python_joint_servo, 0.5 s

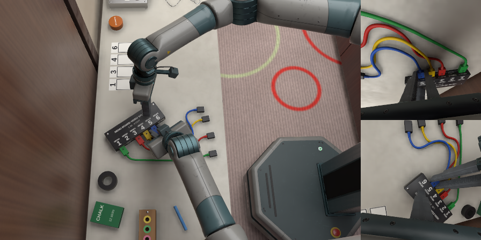R joints 71 29 -71 69 -98 82 -134, 742 -184 41, 5 26 -97, 17 95 26, 0. L joints 76 13 -94 81 -114 47 -161, 712 -122 21, 33 -48 -81, 82 57 0, 20. Torso joints 681. Camera 648 242 1073, -2 -36 -93, -100 3 1
right.servo_j([1.246, 0.514, -1.235, 1.204, -1.714, 1.434, -2.334])
right.gripper.move(0.000)
left.servo_j([1.325, 0.222, -1.639, 1.410, -1.988, 0.816, -2.805])
left.gripper.move(0.020)
torso.move(0.681)

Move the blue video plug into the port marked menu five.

right.servo_j([1.230, 0.509, -1.240, 1.192, -1.718, 1.413, -2.344])
left.servo_j([1.345, 0.226, -1.632, 1.428, -1.975, 0.835, -2.798])
left.gripper.move(0.024)
torso.move(0.679)
